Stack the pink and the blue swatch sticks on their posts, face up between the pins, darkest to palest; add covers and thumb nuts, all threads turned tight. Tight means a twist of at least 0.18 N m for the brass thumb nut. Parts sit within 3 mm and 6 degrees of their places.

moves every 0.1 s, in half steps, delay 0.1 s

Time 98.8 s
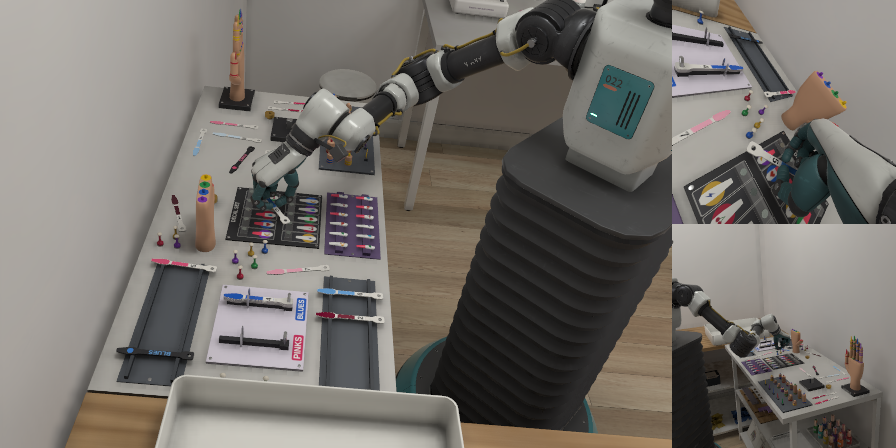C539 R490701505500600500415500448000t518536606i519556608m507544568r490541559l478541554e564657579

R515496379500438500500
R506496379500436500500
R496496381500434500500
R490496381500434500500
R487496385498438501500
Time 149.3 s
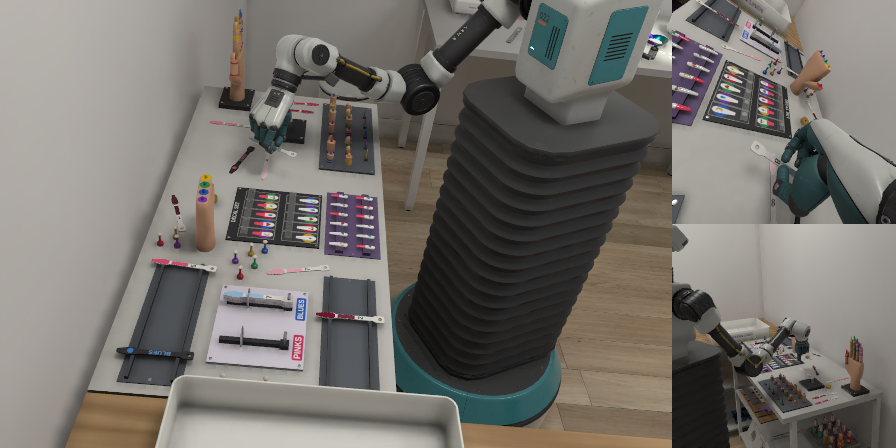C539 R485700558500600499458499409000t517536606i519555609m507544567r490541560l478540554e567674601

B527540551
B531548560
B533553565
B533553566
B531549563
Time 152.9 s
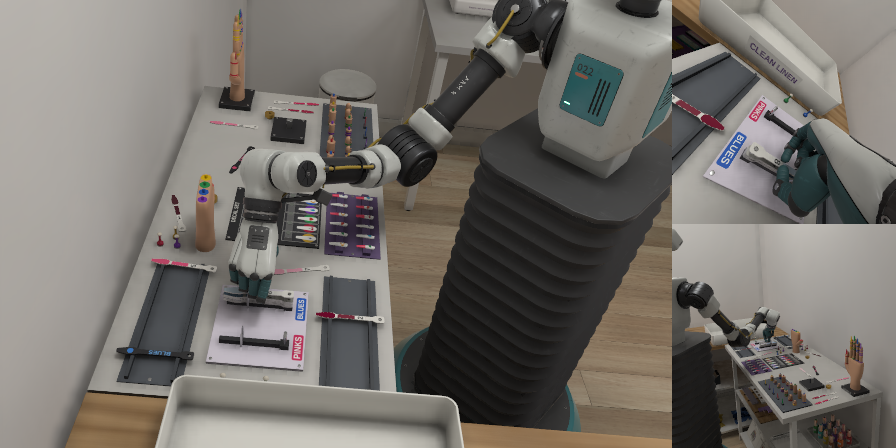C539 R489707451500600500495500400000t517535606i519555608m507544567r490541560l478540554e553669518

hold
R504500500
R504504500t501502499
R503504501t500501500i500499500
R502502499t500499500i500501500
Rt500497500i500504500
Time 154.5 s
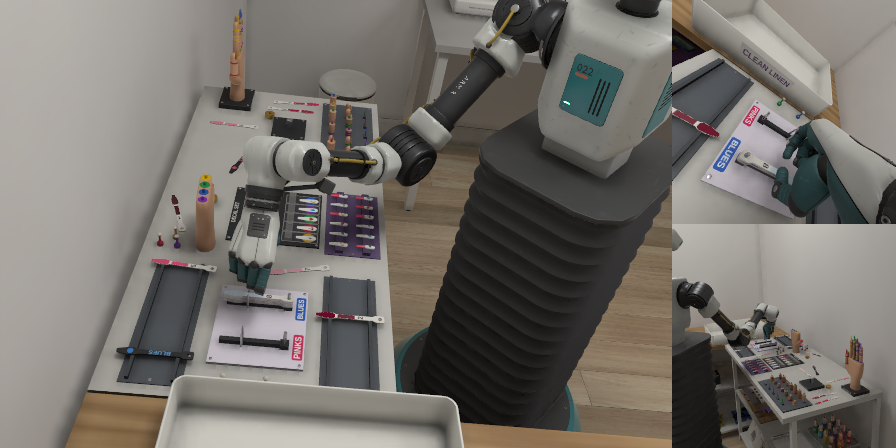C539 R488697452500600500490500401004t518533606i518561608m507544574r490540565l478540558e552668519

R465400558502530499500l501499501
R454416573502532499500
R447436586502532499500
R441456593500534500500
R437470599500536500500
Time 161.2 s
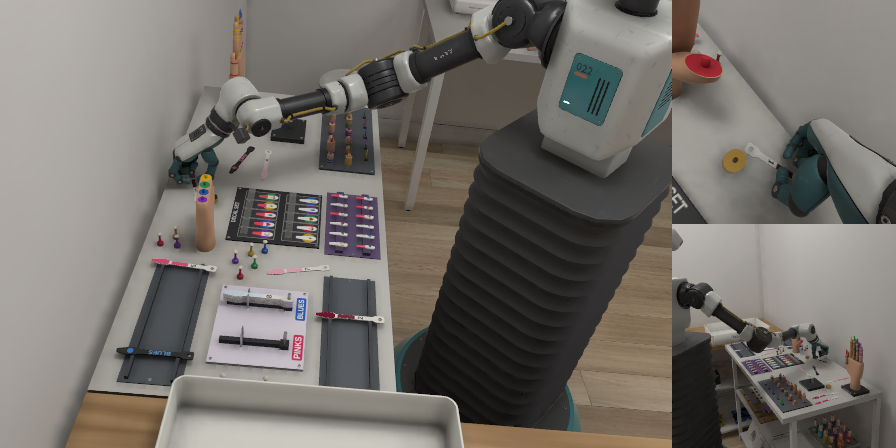C539 R443714538500600500405500469004t518533606i518561608m507544574r490540566l479539560e543658572

R503512501
R503502501
hold
Ri500500501
Rt500504500i500496501
hold
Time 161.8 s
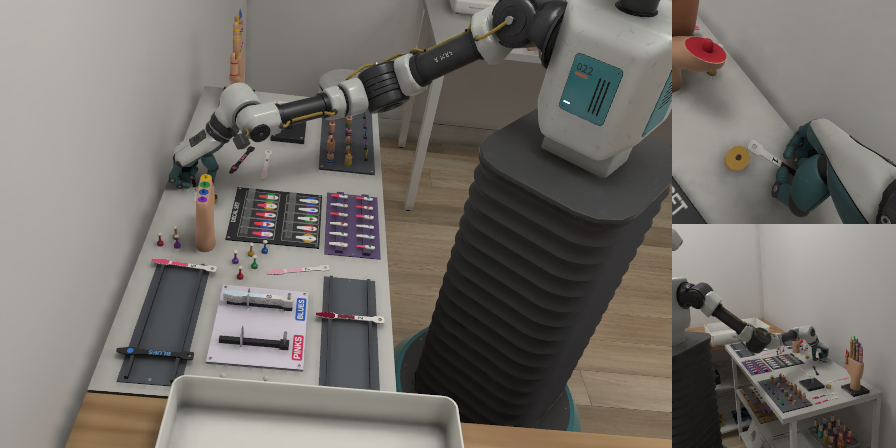C539 R443716538499600500405499469004t518534606i518561607m507544574r490540566l479539560e543659570

Ri501495500
Rt500502500i501495500
Ri500498500
Rt500499499i500499499r500500499
Rt500500498i500499499m500500497r500500497l500500498
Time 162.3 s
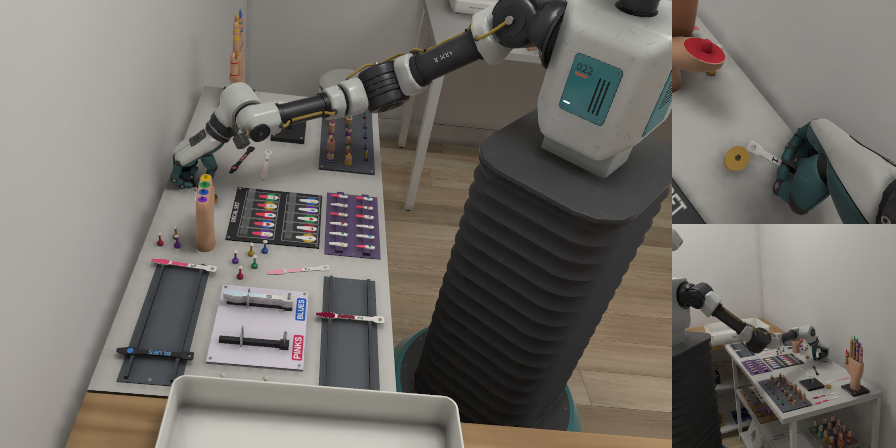C539 R443716538499600500405499469000t517537607i519556608m507544574r490540566l479539560e543659570

Rt501502498i501497499
Ri500497500m500500497r500500497l501500497
Rm500500497r500500497
Rm500500497l501501498
Rt500503499m500500497r500501498l500501498
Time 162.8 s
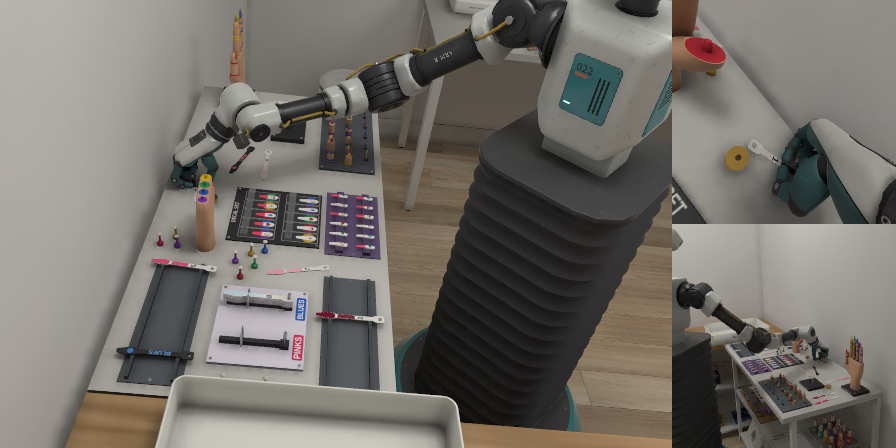C539 R443716538499600500405499469000t518536606i519556608m507544570r490540562l479539556e543659570

R504490500
R504470498499498498500
R503440497500494500500
R504410494500488500500
R508392488500482500500
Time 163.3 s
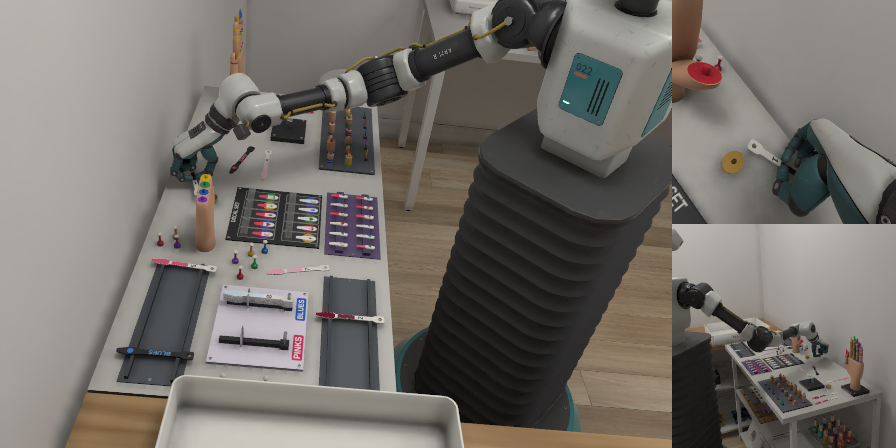C539 R443711538500600500406500467000t518536606i519556608m507544567r490541561l479540555e543657573

R509382476500478500500
R514386463500474500500
R517388451500472500500
R522398437500472500500
R525406425499470498500
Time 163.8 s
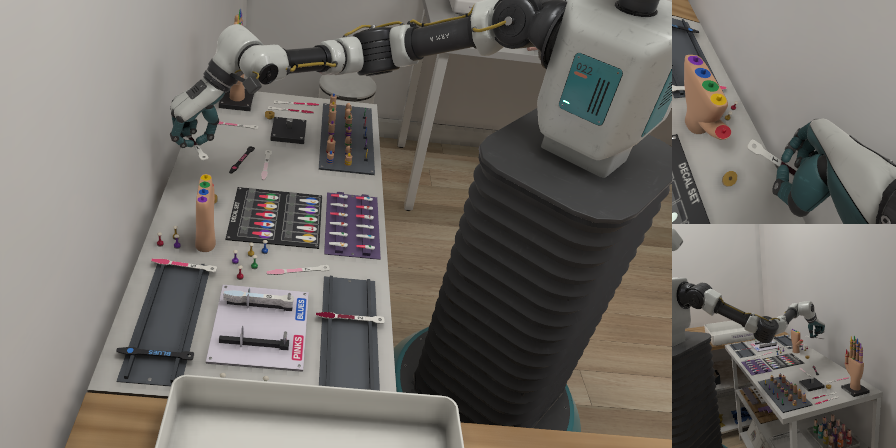C539 R446684531499600501414500449000t518536606i519556608m507544567r490541560l479540555e538644581

R528422412499468498500
R532434402500468500500
R533452395500468500500
R535468389500466500500
R536484387500466500500
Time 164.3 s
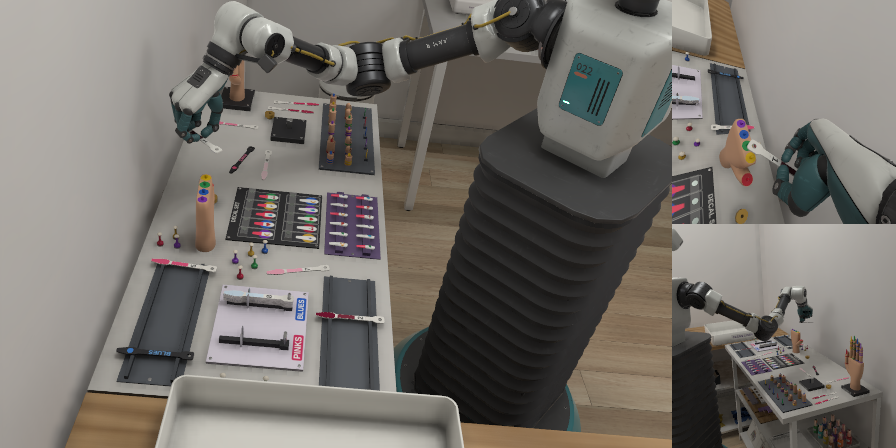C539 R453665506500600500433500426000t518536606i519556608m507544567r490541560l479540555e532647565

R536496387500468500500
R536508387500470500500
R535516389500470500500
R535532394500470500500
R533548399498472501500
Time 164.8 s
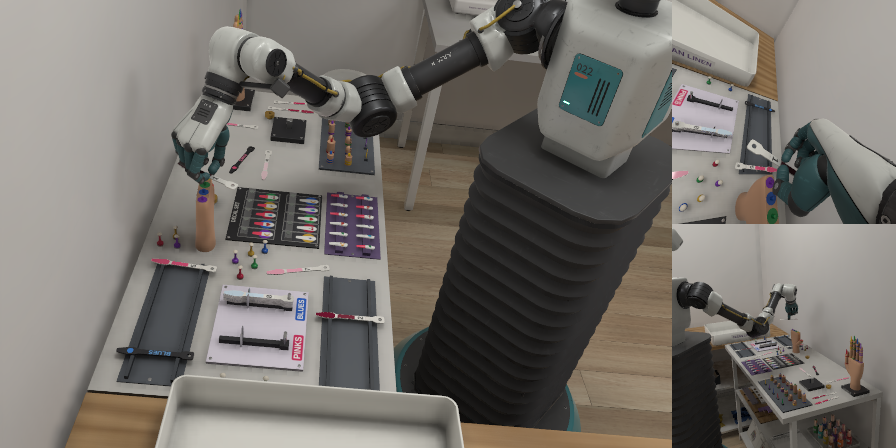C539 R462667477500600500457500410000t518536606i519556608m507544567r490541560l479540555e533653536

R529566414498474501500
R522582428500476500500
R517592451500480500500
R511590471500484500500
R508564488498490501500
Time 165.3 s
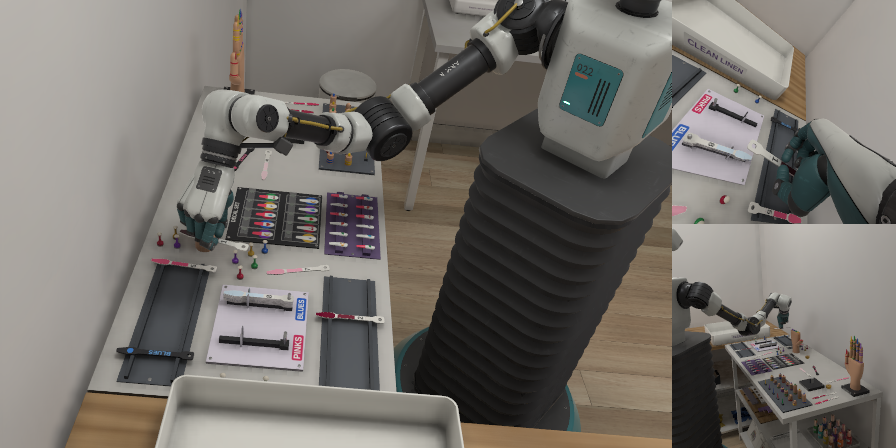C539 R467687458500600500477500403000t518536606i519556608m507544567r490541560l479540555e538655519

R504528498
hold
R503496501
hold
B500501501
B501509511
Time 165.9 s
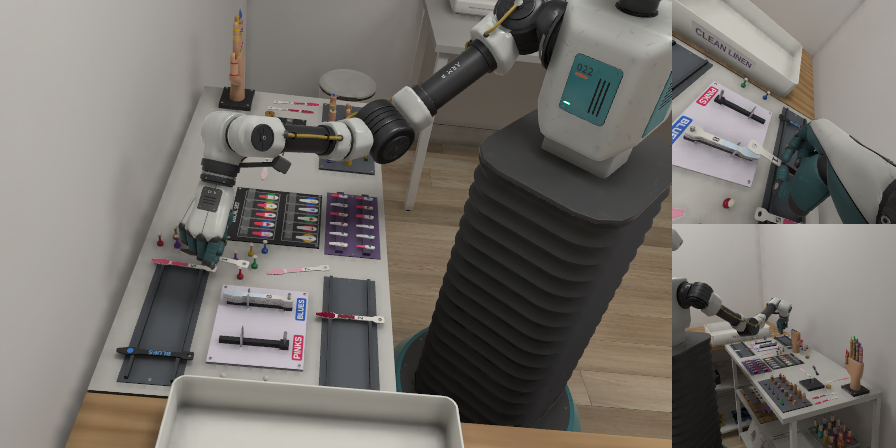C539 R468694457500600500480500402000t518536606i519556608m507544567r490541560l479540555e540656518

Rt500502499i501497498r500501499 B502522528
B502533543
B502535546
B502528536
B501514517
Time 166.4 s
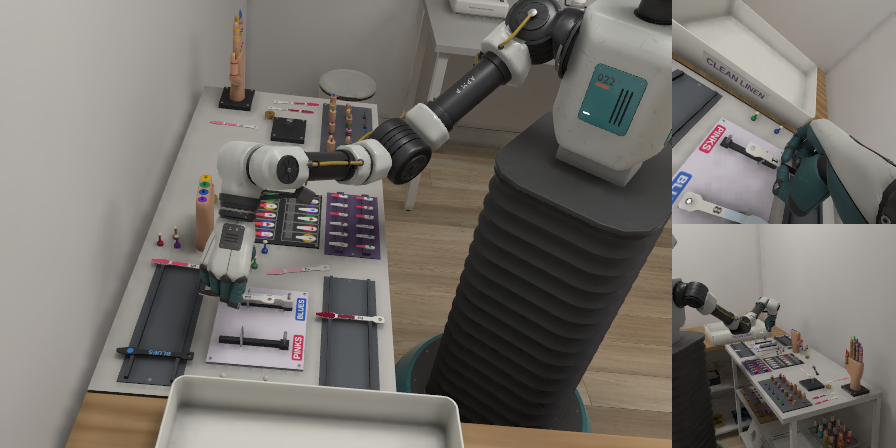C539 R483694431500600500490500400000t518536606i519555608m507544567r490542560l479540555e548656499

hold
hold
hold
R506496495
hold
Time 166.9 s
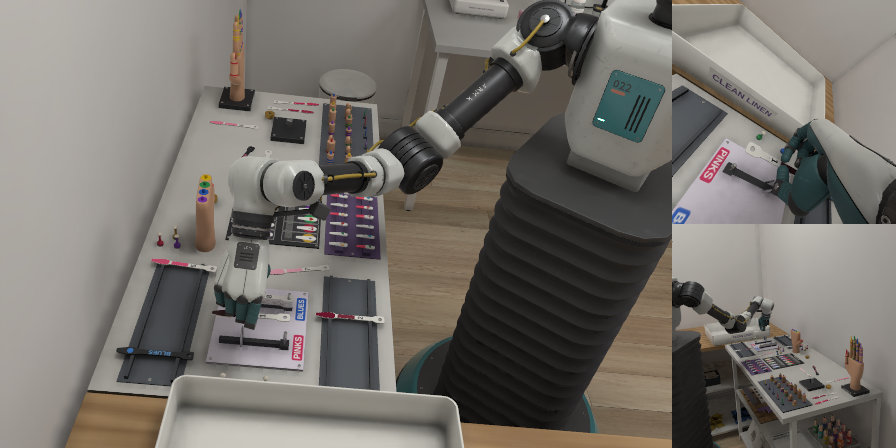C539 R487694426500600499493499400000t518536606i519555608m507544567r490542560l479540555e551656494

hold
hold
hold
R501520513500496500500
R501540522500492500500
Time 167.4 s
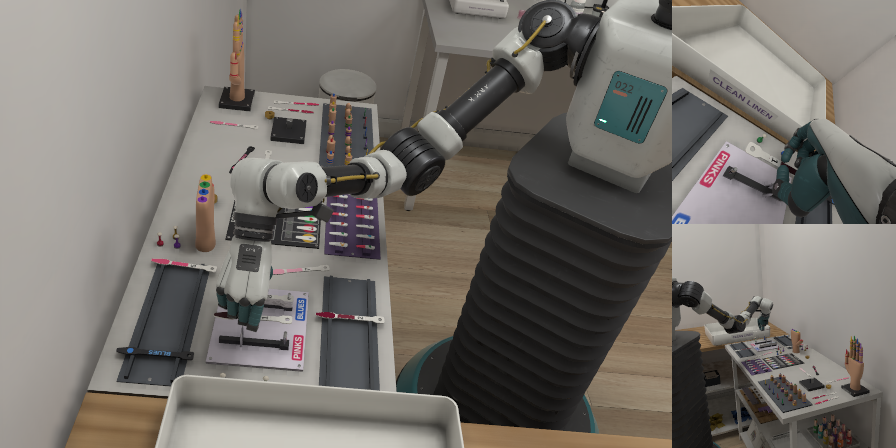C539 R488694424500600500493500400000t518536606i519555608m507544567r490542560l479540555e551656494

R503546525500492500500
R500532520500494500500
R503518512
hold
hold
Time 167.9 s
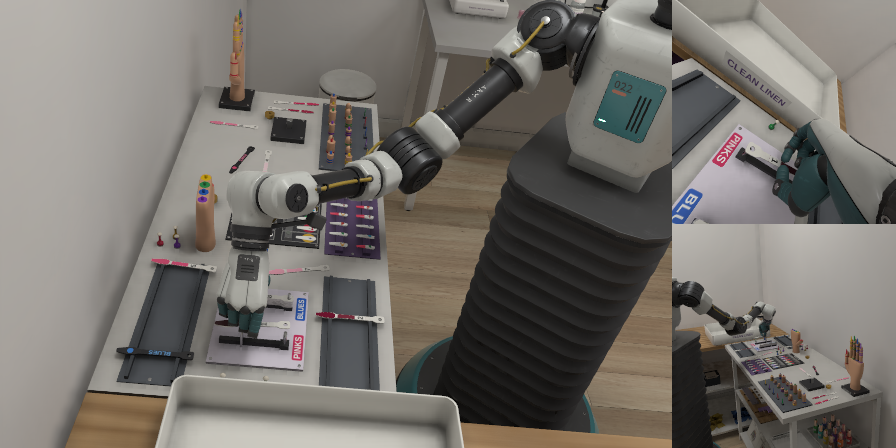C539 R487703429501600500498500400000t518536606i519555608m507544567r490542560l479540555e551658497

hold
hold
R504504498501508502500
R504510498499514503500
R504512498500512500500
R502506499500506500500
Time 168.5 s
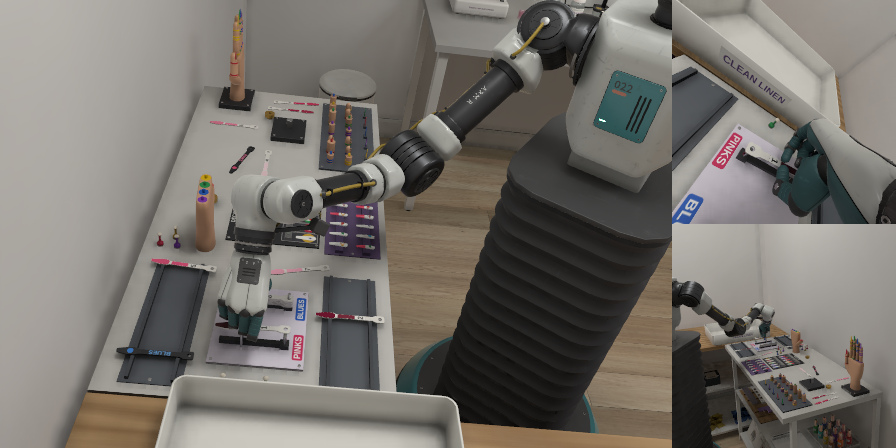C539 R487705429500600500492500400000t518536606i519555608m507544567r490542560l479540555e552660498

R502504499
R503506501
R503504503
hold
R503496501
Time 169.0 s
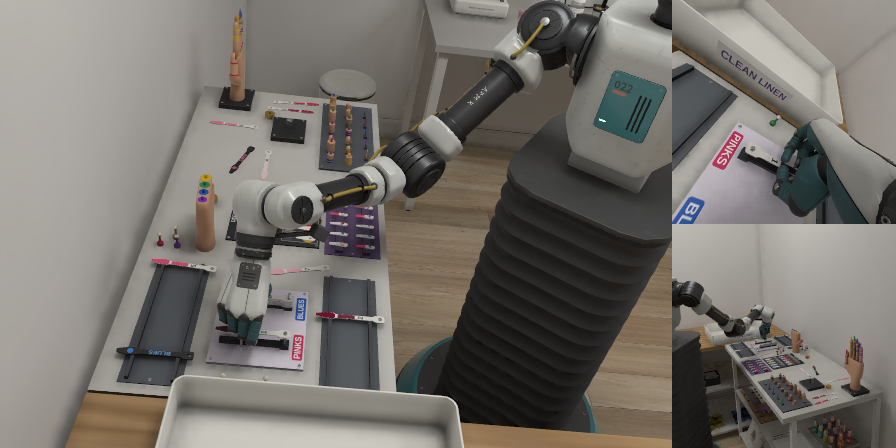C539 R488707429500600500491500400000t518536606i519555608m507544567r490542560l479540555e553660498

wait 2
R503504501
R503514501
R503520501
R503518501t501502499i500498499
R502510499t500501500i500499500
